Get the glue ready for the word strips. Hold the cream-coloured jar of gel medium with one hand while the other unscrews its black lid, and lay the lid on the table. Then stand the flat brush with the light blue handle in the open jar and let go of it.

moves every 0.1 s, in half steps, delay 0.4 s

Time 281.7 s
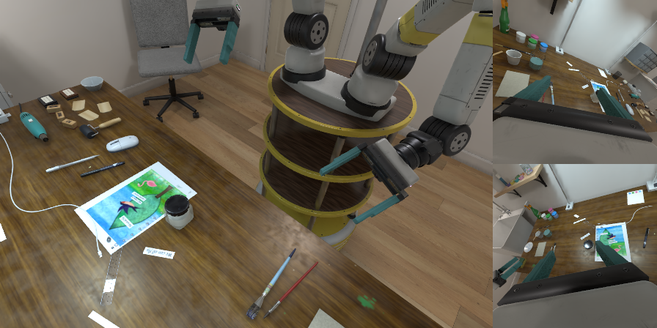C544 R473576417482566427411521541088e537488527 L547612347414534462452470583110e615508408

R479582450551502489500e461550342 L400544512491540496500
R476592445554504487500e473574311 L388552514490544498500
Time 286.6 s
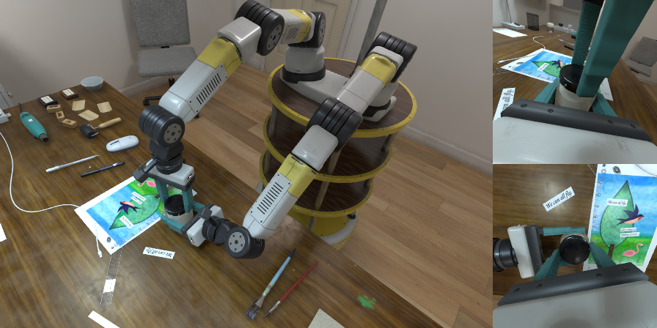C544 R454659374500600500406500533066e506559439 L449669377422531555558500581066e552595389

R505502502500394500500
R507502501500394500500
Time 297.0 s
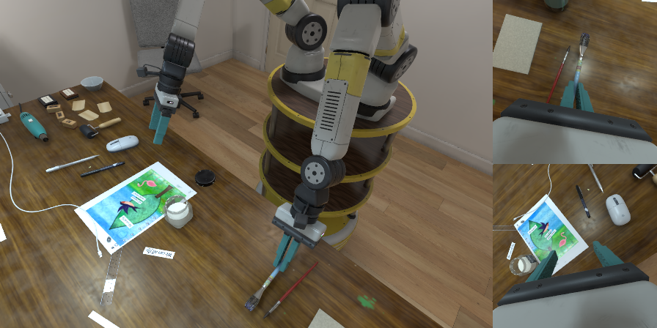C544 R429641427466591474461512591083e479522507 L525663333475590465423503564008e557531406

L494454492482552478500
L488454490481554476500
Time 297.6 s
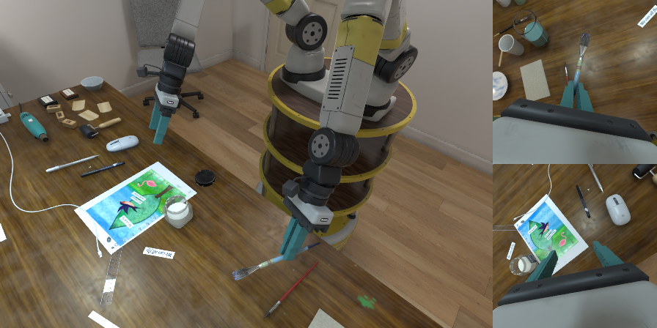C544 R429641427466591474461512591083e479522507 L524646331475589462470530590008e560521413

L441456495478562471500
L435456496478562471500
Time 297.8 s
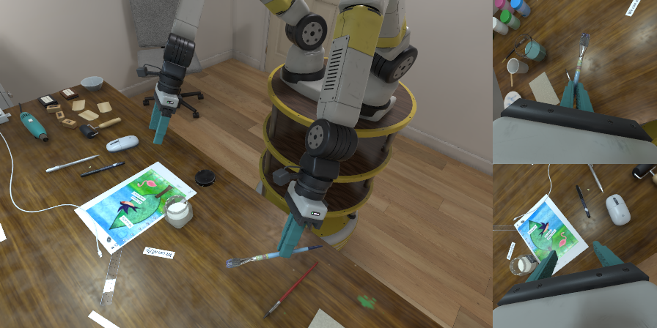C544 R429641427466591474461512591083e479522507 L522642330475589461494539592008e560519416

L423458504477564469500
L417460509477562469500
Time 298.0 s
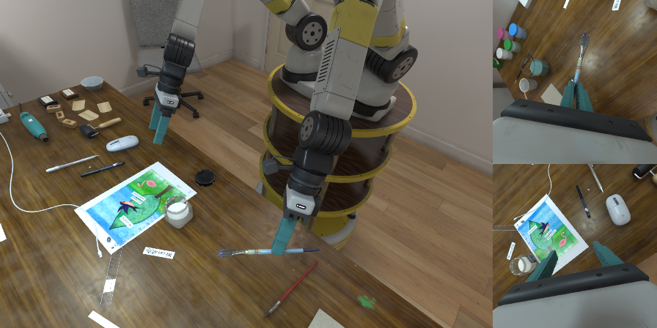C544 R429641427466591474461512591083e479522507 L517636328475588460520546587008e558519418

L409464520478560471500
L406470527478558471500
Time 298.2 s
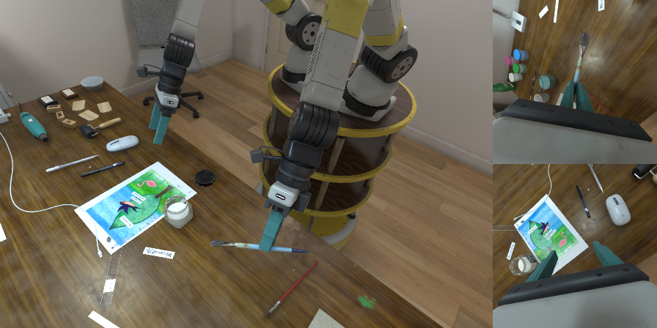C544 R429641427466591474461512591083e479522507 L509632328475587458546549574008e555519421

L405476534478556471500
L405482543480554470500
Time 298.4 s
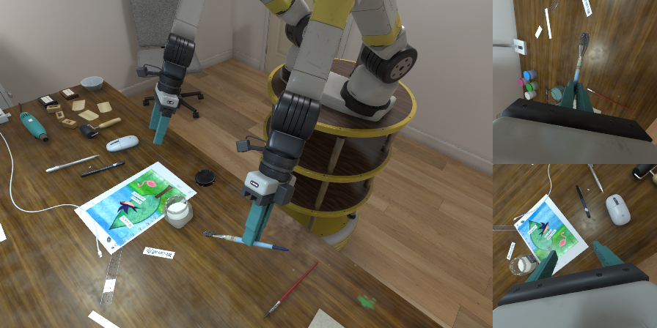C544 R429641427466591474461512591083e479522507 L501627328475587457568548556008e552519423

L406488549481552472500
L409494554483548475500
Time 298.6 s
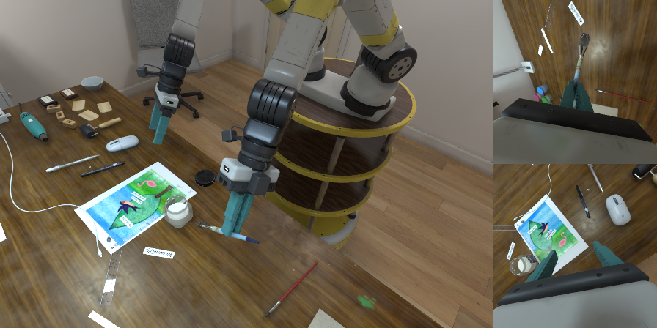C544 R429641427466591474461512591083e479522507 L490624331475586455584543534008e548521427

L416502555484542479500
L425506555485536481500
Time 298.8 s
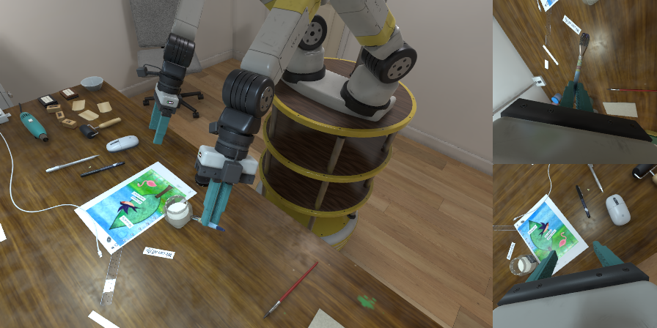C544 R429641427466591474461512591083e479522507 L479621335475585454593534511008e543523431

L438510550489530483500
L449512545491526487500
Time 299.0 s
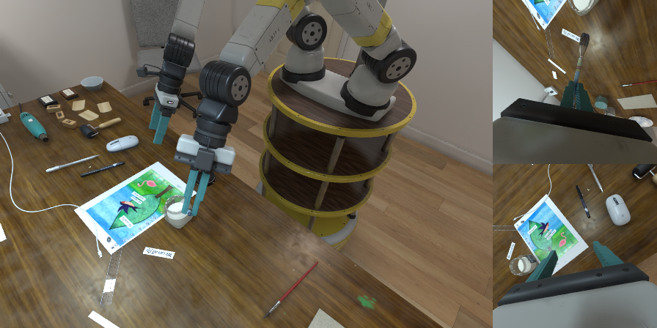C544 R429641427466591474461512591083e479522507 L468620341475584453597523490008e539526434

L462514536493520490500
L470512529494514492500
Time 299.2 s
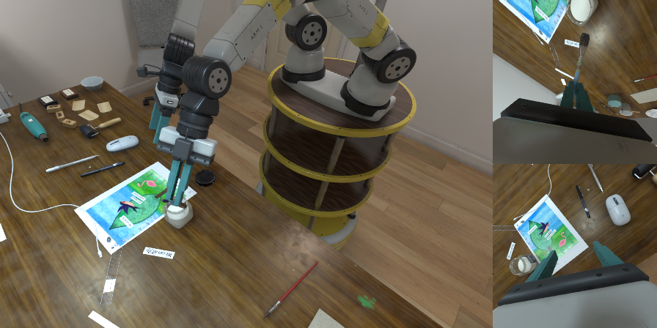C544 R429641427466591474461512591083e479522507 L459621347474584452595514474008e535529438

L481508519497508495500
L492504511499504498500
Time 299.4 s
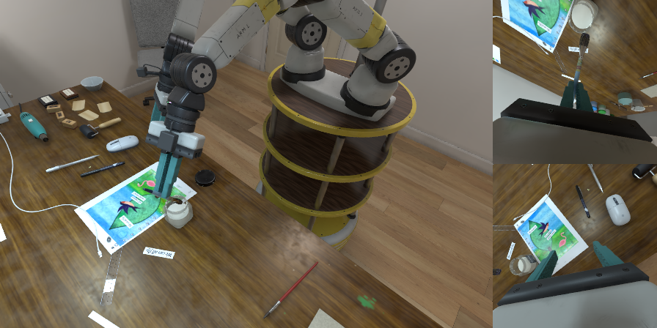C544 R429641427466591474461512591083e479522507 L452622353474583451593507463008e531532441

L498502505
L502500504500502500500
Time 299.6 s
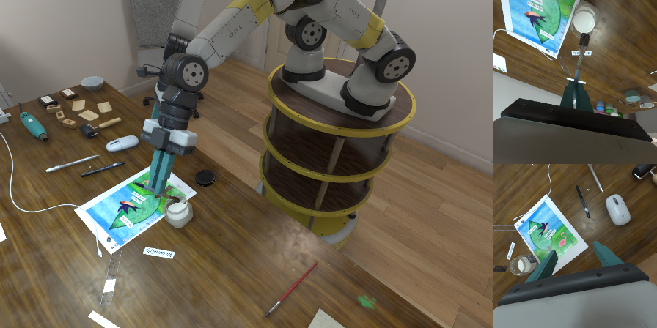C544 R429641427466591474461512591083e479522507 L448624356474583451590502456008e529534443

hold
hold
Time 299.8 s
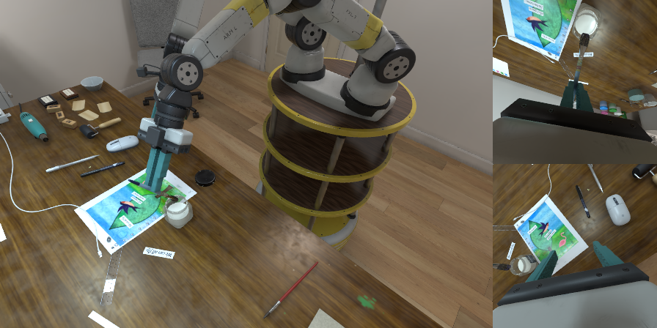C544 R429641427466591474461512591083e479522507 L446625358474583450589500454008e528536445

hold
hold
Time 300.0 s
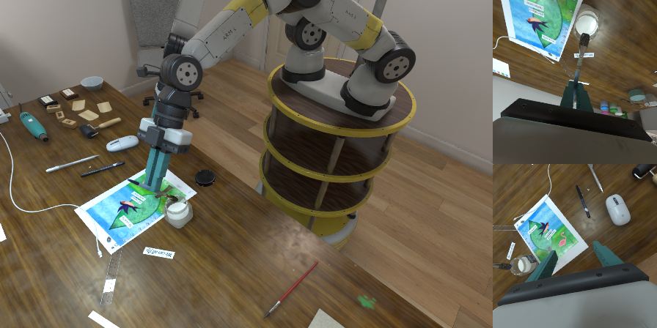C544 R429641427466591474461512591083e479522507 L446625359474583450589500454008e527536445

hold
L504498498
hold
L504498500
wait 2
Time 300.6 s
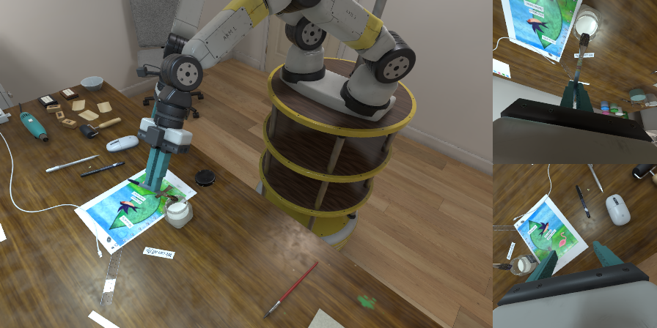C544 R429641427466591474461512591083e479522507 L446625359474583451588500453008e528536445

L505518504
L507538510
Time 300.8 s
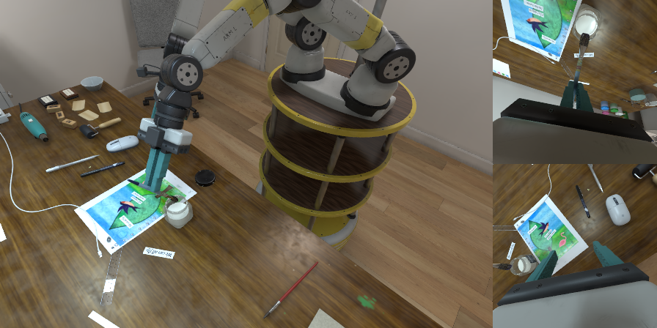C544 R429641427466591474461512591083e479522507 L446625358474583451588500453008e528536445

L509552513
L511556517
L511558517
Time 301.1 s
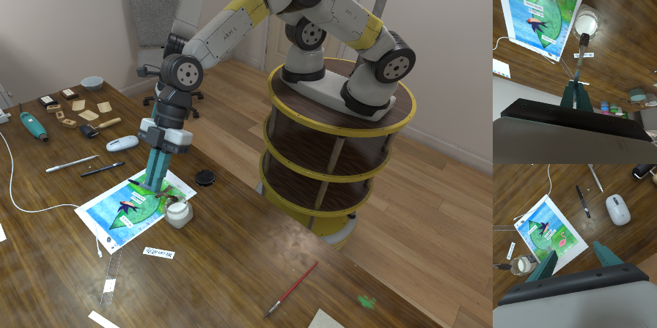C544 R429641427466591474461512591083e479522507 L446625358474583451588500453008e528536445

L510552515
L510538511
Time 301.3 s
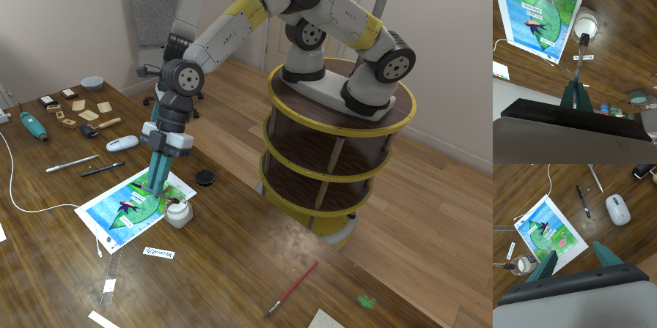C544 R429641427466591474461512591083e479522507 L446630359474583451588500453008e527538445

L506524508
L505510504
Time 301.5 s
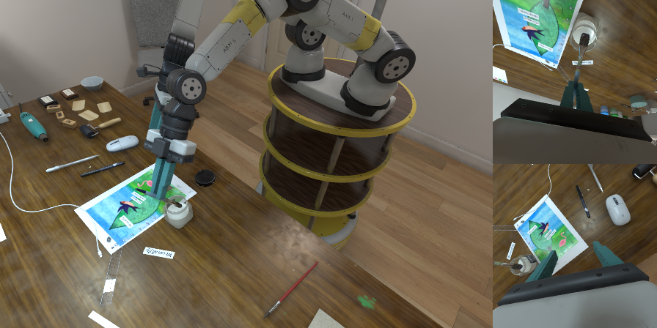C544 R429641427466591474461512591083e479522507 L447636361474583451588500453008e525539446

hold
hold
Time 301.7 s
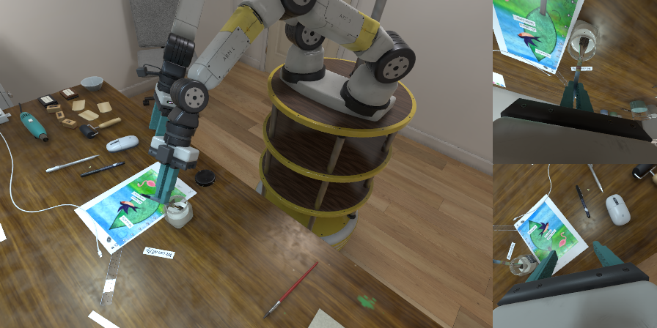C544 R429641427466591474461512591083e479522507 L448642363474583451588500453008e524542447

hold
L503498501500500500528
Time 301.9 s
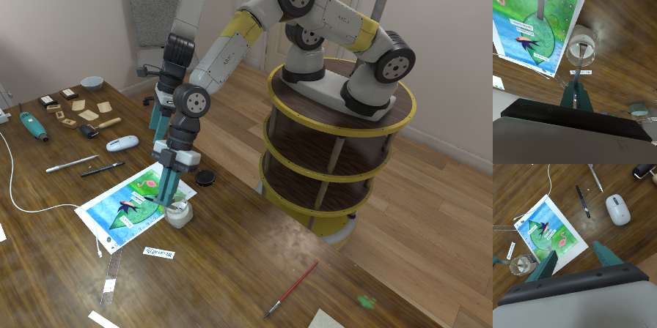C544 R429641427466591474461512591083e479522507 L449646364474583451588500453008e523543448

hold
hold
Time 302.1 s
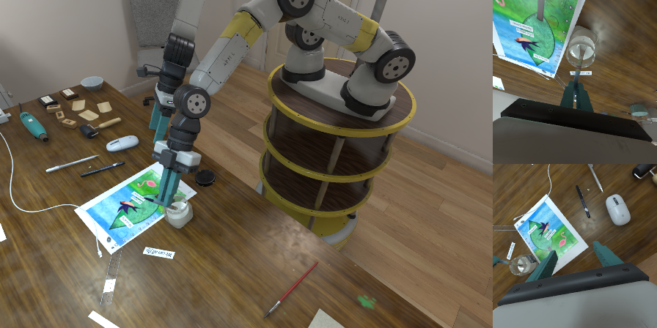C544 R429641427466591474461512591083e479522507 L449646364474583451588500453008e523543448

hold
hold
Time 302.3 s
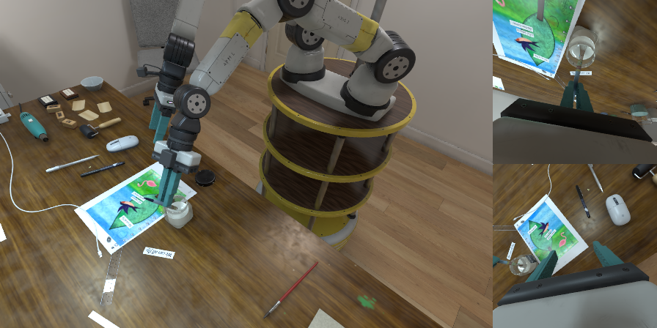C544 R429641427466591474461512591083e479522507 L449646364474583451588500453008e523543448

hold
L504496503
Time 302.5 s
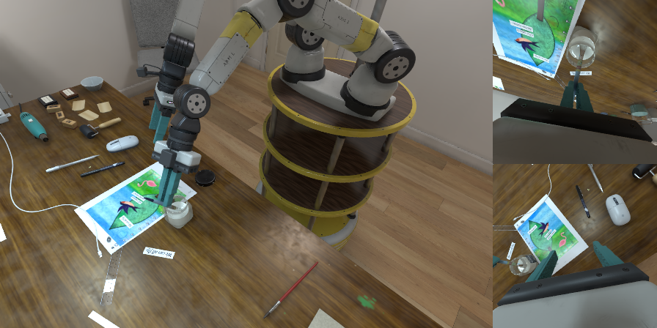C544 R429641427466591474461512591083e479522507 L449646364474583451588500453008e523543448

L512478514
L520454530503500501500
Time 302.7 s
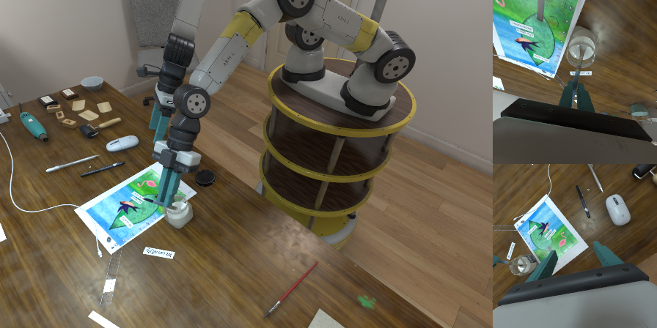C544 R429641427466591474461512591083e479522507 L449646364474583451588500453023e523543448

L533440546511504503500
L543440557521510505500
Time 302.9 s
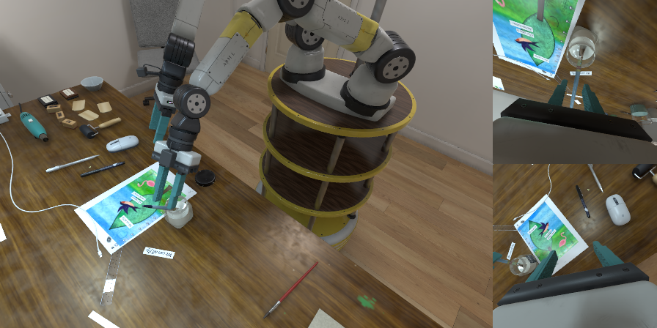C544 R429641427466591474461512591083e479522507 L449646364474583451588500453036e523543448

L553444563528512506500
L557450565531512507500
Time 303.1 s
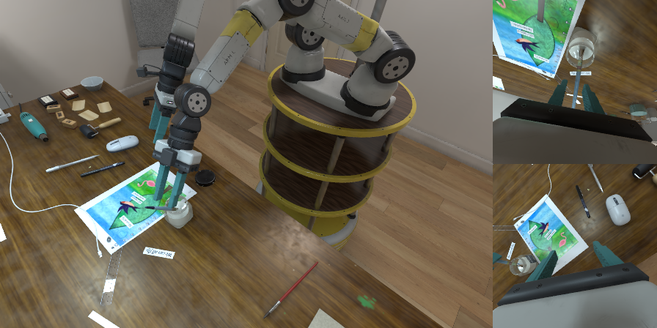C544 R429641427466591474461512591083e479522507 L450644365474583451588500453036e524541449

L548462554525510505500
L538476539515508503500
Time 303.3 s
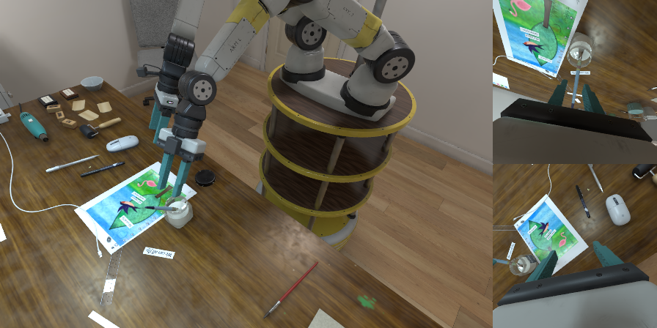C544 R429641427466591474461512591083e479522507 L453638370472584454588503452036e529533451

L522488520509504500500
L510496506
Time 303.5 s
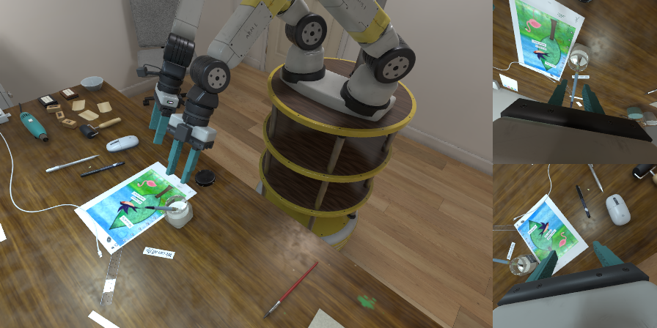C544 R429641427466591474461512591083e479522507 L458632377468588464585510449036e538522447

L503500501
hold
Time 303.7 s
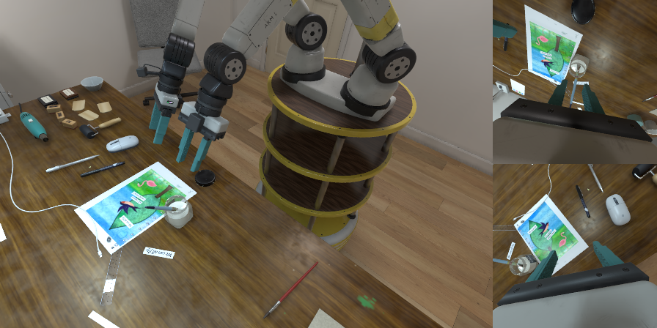C544 R429641427466591474461512591083e479522507 L464627383465590473583516447036e547514442

hold
hold
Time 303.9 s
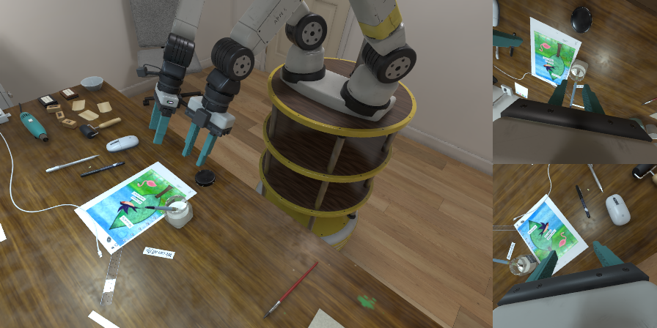C544 R429641427466591474461512591083e479522507 L466626385464590477582518446036e550512441

hold
hold
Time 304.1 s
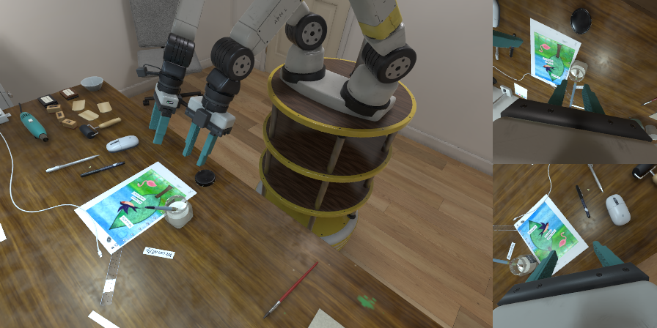C544 R429641427466591474461512591083e479522507 L466626386465591477582518446036e550512441

hold
L503498501
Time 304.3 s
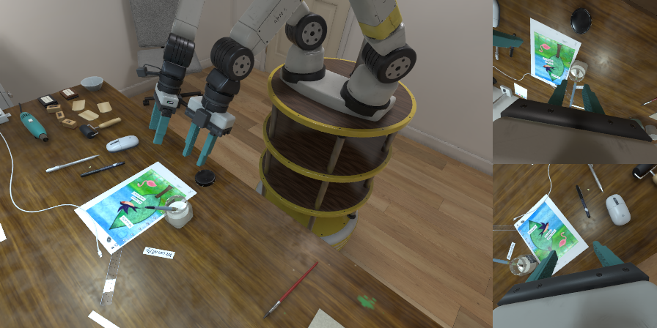C544 R429641427466591474461512591083e479522507 L466626386465591477582518446036e550512441

hold
hold
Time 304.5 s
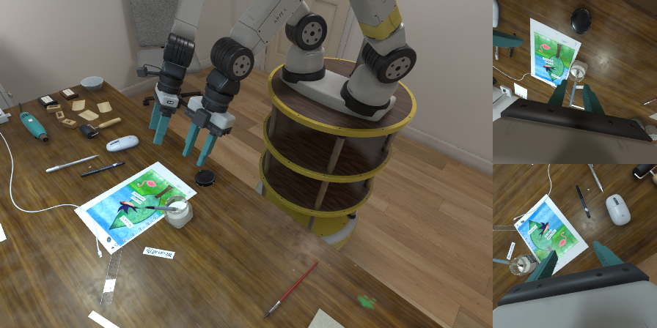C544 R429641427466591474461512591083e479522507 L466626385465591477582518446036e550512441

hold
hold
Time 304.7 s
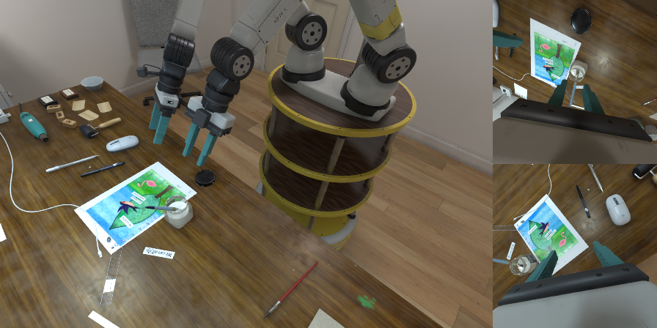C544 R429641427466591474461512591083e479522507 L466626385465591477582518446036e550512441

hold
hold
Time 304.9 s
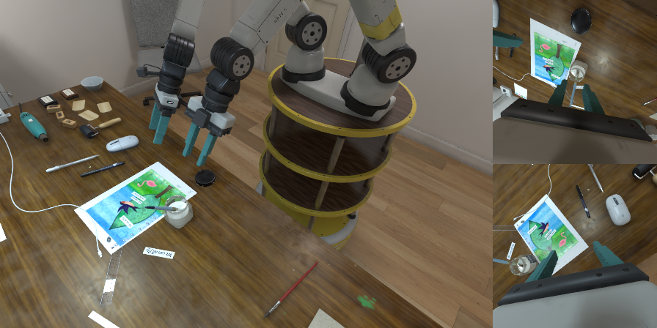C544 R429641427466591474461512591083e479522507 L466626386465591477582518446036e550512441

hold
hold
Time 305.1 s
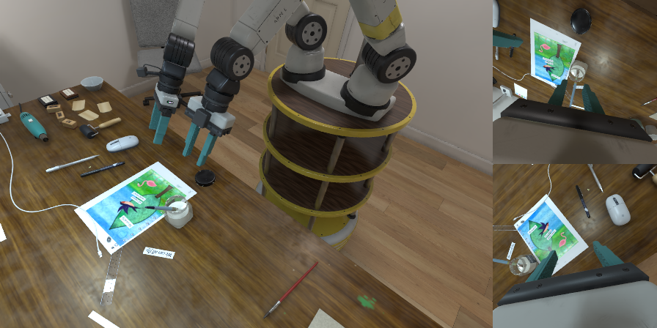C544 R429641427466591474461512591083e479522507 L466626386465591477582518446036e550512441

hold
hold
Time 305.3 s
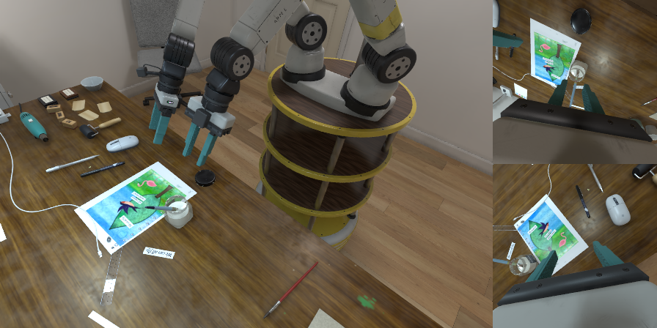C544 R429641427466591474461512591083e479522507 L466626386465591477582518446036e550512441

done
